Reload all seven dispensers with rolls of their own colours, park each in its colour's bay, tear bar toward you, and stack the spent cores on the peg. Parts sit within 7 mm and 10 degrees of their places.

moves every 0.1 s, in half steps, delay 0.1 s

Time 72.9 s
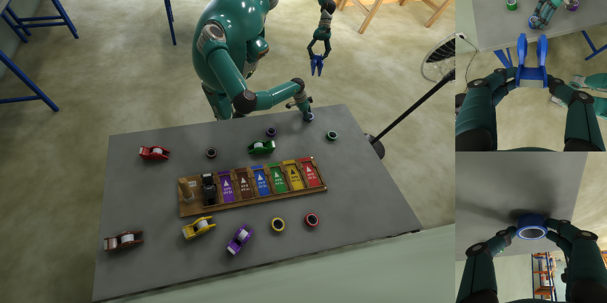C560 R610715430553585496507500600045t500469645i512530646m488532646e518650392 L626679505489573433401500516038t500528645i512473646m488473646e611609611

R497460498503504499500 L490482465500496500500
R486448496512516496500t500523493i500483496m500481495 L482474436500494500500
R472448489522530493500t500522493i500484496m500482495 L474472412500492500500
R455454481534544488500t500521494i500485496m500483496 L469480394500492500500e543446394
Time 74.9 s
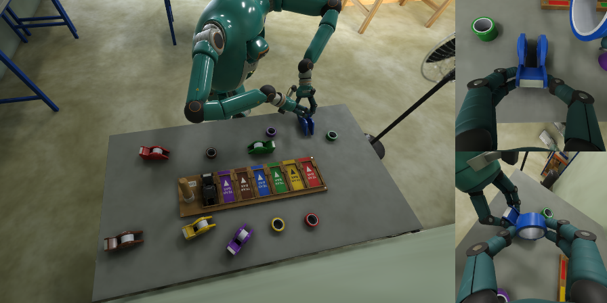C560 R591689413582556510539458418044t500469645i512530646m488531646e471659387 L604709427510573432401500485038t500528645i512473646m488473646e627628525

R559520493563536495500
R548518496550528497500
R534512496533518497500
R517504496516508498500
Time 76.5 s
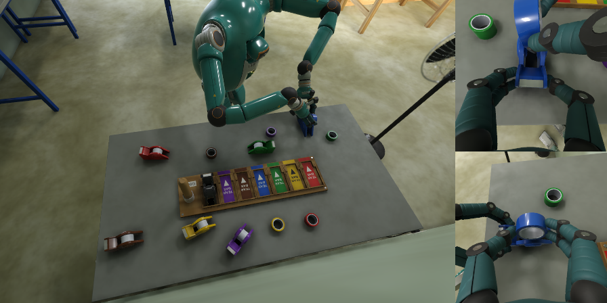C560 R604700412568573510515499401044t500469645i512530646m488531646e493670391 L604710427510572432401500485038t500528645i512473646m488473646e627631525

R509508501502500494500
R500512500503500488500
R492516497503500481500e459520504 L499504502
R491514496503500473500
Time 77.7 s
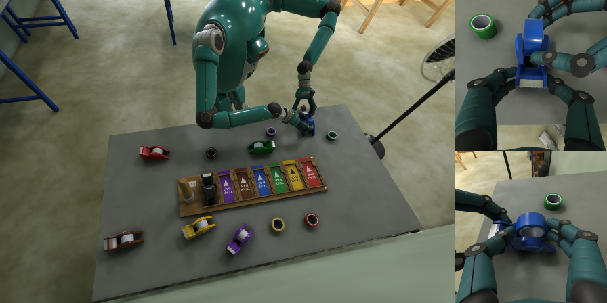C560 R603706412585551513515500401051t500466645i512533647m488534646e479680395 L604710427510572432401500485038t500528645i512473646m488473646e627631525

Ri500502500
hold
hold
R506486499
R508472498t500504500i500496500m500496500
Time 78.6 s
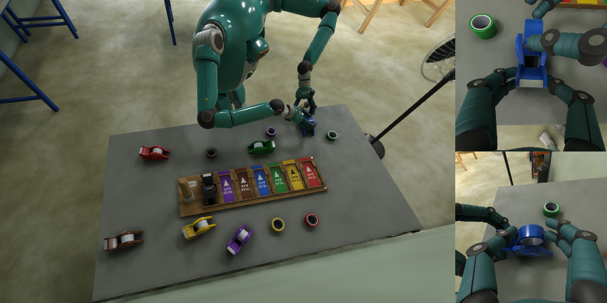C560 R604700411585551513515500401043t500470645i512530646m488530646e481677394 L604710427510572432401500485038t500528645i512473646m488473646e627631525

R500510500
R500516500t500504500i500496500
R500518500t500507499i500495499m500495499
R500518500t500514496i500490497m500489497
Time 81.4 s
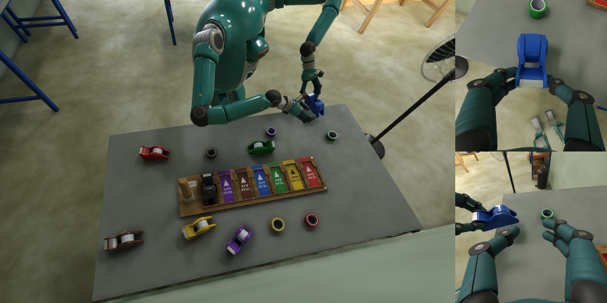C560 R597686410585551513515500401037t500473645i512526647m488526646e475669390 L617698456530581450416498446038t500528645i512473646m488473646e631616545

L549482613507450497500
L550482611503450495500e501484565
L549484613502448494500e498486565
L548482610500450493500e495490566
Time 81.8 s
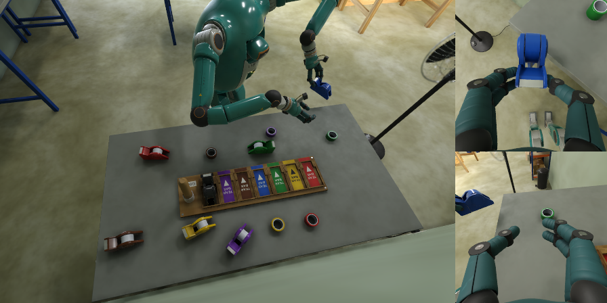C560 R597686410585551513515500401037t500473645i512526647m488526646e475669390 L626695478545582465438501421038t500528645i512473646m488473646e632613557

L548484610498450489500e494494568
L547486607497452486500e494500565
L546484602495456485500e490500567
L534490579496468488500e491504551
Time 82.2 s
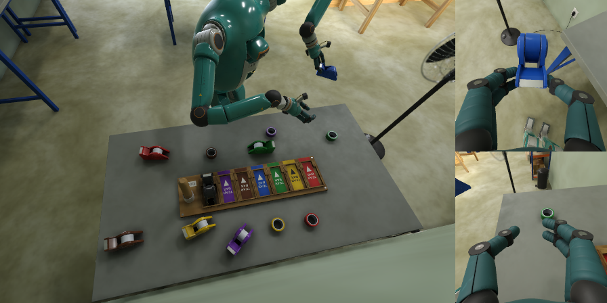C560 R597686410585551512515500401037t500473645i512526647m488526646e475669390 L637691503561577483471502404038t500528645i512473646m488473646e631612572

L523490553497478491500e492502535
L511498526499488494500e497502515
hold
hold
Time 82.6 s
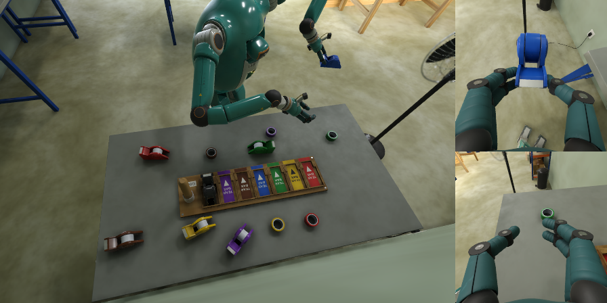C560 R597686410585551512515500401037t500473645i512526647m488526646e475669390 L643689516568573493489500401038t500528645i512473646m488473646e629612581

hold
hold
hold
B500500498
B502499493
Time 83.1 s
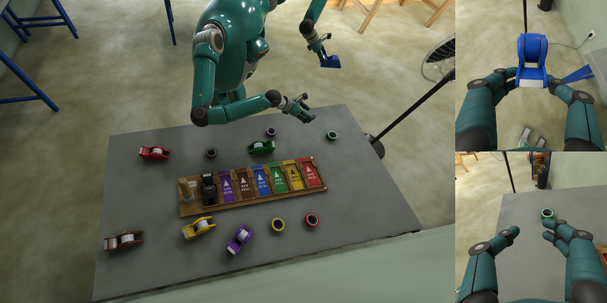C560 R597686410585551512515500401037t500473645i512526647m488526646e475669390 L643689516569572493489501401038t500528645i512473646m488473646e629612580

B504498485
B506497476
B507496468
B509495461
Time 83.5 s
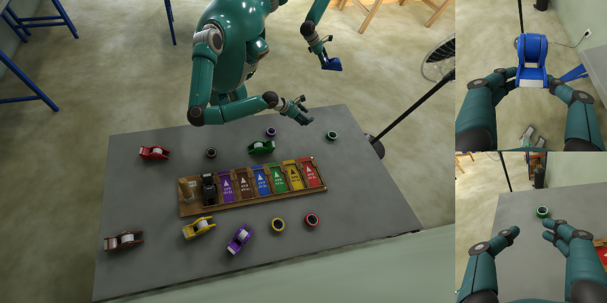C560 R592686403586551508509500400037t500473645i512526647m488526646e468669390 L643689507568573489484501401038t500528645i512473646m488473646e634612570

B511494454
B512493448
B513492442
B515491436
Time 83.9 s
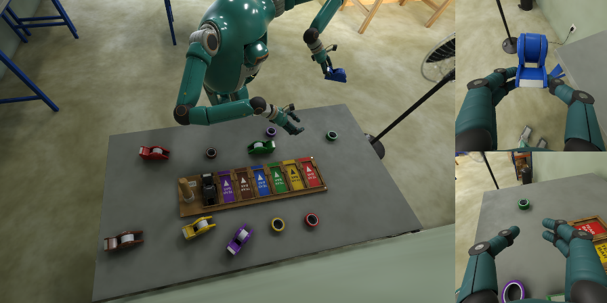C560 R579686390586551497497500400037t500473645i512526647m488526646e456669392 L643689486566573481472501404038t500528645i512473646m488473646e641612552

B516491431
B517490427
B518490423
B518489421
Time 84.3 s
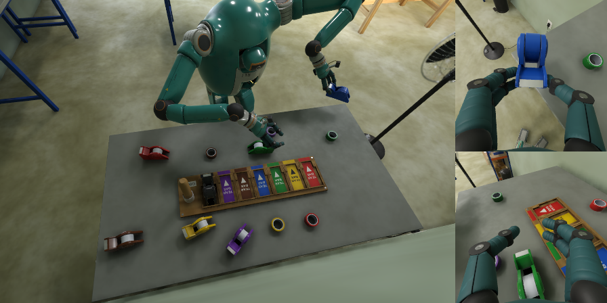C560 R551686369583551477473500404037t500473645i512526647m488526646e428669401 L635689447560573466450501413038t500528645i512473646m488473646e649612507

B518489419
B519489417
B519489417
B519489418
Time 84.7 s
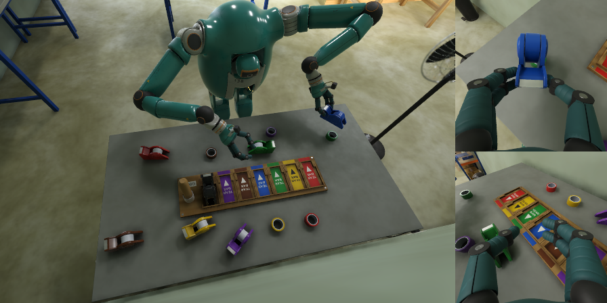C560 R516686355575551457450500413037t500473645i512526647m488526646e405669417 L617689410549573452430501429038t500528645i512473646m488473646e645612464

R500500500 B518489420
B518489423
B517489425
B517490427
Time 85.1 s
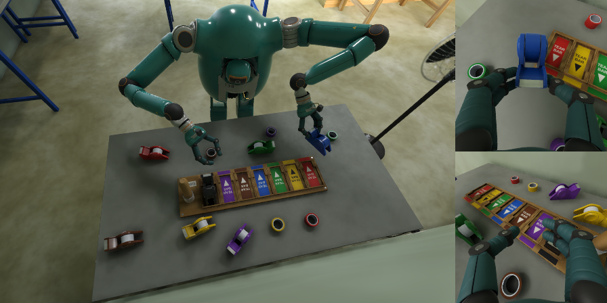C560 R480686350562551440431500428037t500473645i512526647m488526646e387669437 L591689379537573442415501447038t500528645i512473646m488473646e632612425

B515491433
L502500501499500502500 B514492438
L501498503 B513493444
B512494449
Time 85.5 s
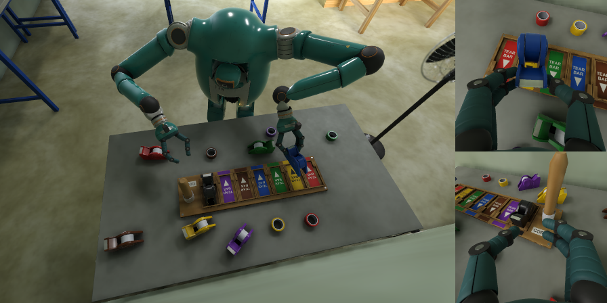C560 R453686352550551430419500441037t500473645i512526647m488526646e379669451 L567689360525573436407500464038t500528645i512473646m488473646e619612403

L500500500 B510494456
B508495464
B507497471
B505498479
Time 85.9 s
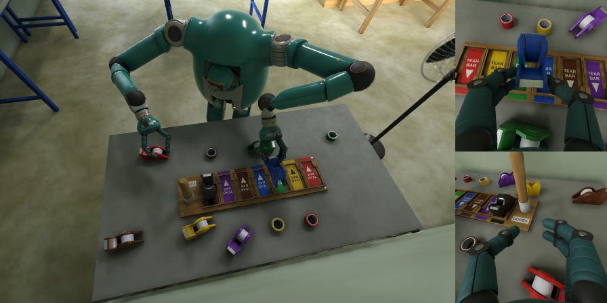C560 R432686356540551424412500453037t500473645i512526647m488526646e373669465 L547689349516573433403500477038t500528645i512473646m488473646e604612384

Lt500476492i500519495m500520493 B503498487
hold
hold
hold
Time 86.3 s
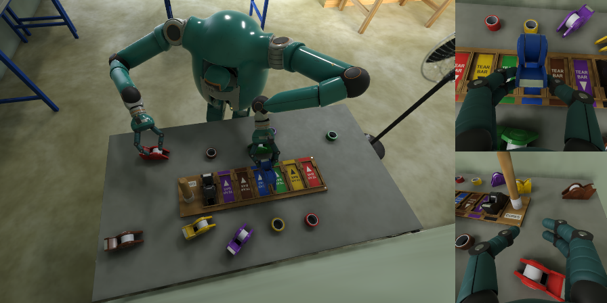C560 R426686359537551422410500457037t500473645i512526647m488526646e371669470 L541689346513573432402500481038t500528645i512473646m488473646e599612379

hold
hold
hold
hold
hold
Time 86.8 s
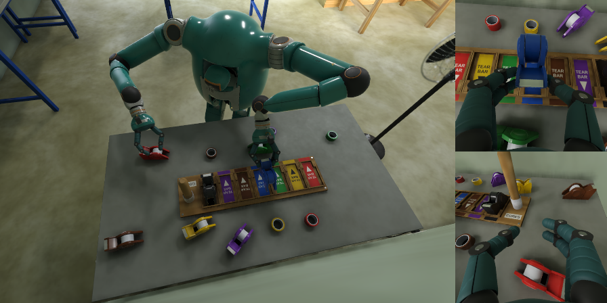C560 R426686359537551422410500457037t500473645i512526647m488526646e371669469 L541689347513573432402500481038t500528645i512473646m488473646e599612379

L491548506499502502500
L483590511
L487574508502502501500
L495532504
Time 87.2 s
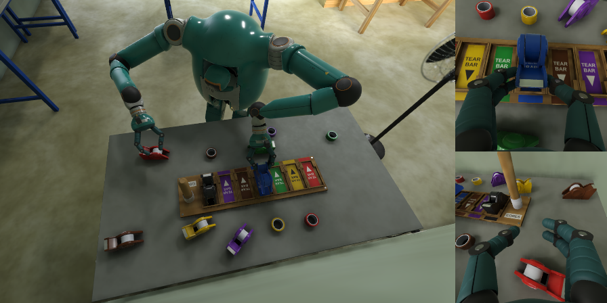C560 R426687359537551422410500457037t500473645i512526647m488526646e371669469 L538702348512573433402499482038t500528645i512473646m488473646e594621374

L499514502
L501516503t500481494i500514496m500515495
L500520500t500494499i500505499m500505499e492508495
L500518500t500501500i500499500m500499500e492506495
